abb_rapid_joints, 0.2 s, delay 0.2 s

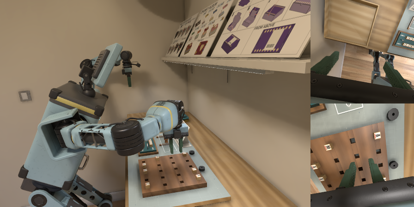R joints 129 47 -93 99 97 -93 -37, 528 -254 106, -1 0 -100, 100 -2 -1, 32. L joints 37 134 16 104 139 -98 21, 358 394 352, 0 0 -100, 0 -100 0, 110. Torso joints 367. Base. Camera 326 -1093 554, 14 96 -24, 98 -16 -8
T_ROB_R: MoveAbsJ [129.4,47.3,-93.3,99.0,97.3,-92.9,-37.4], vmax, fine, tool0;
T_ROB_R: g_MoveTo 31.7;
T_ROB_L: MoveAbsJ [37.3,134.2,15.5,104.4,139.0,-97.5,21.2], vmax, fine, tool0;
T_ROB_L: g_MoveTo 110.0;
Set_torso [366.8];
Set_base [0.0,0.0,0.0];

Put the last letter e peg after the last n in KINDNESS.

T_ROB_R: MoveAbsJ [128.3,50.4,-95.0,85.5,95.2,-92.2,-54.0], vmax, fine, tool0;
T_ROB_L: MoveAbsJ [37.2,134.2,15.5,104.4,138.9,-97.5,21.2], vmax, fine, tool0;
Set_base [0.0,-0.1,0.0];
